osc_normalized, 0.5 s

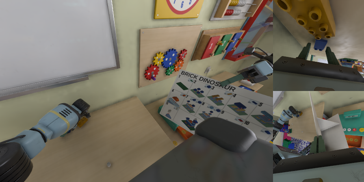R 288 -553 320, 43 59 -68, 32 -81 -49, 3. L 625 226 22, 4 71 -70, -100 6 1, 52. Base. Camera 178 -40 565, 67 -36 -65, -47 -88 0

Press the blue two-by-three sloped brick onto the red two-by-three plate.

[0.000, 0.000, 0.000, 0.000, 0.000, 0.000, 1.00, -0.002, 0.001, -0.001, 0.000, 0.000, 0.000, 0.83, 0.000, 0.000, 0.000]
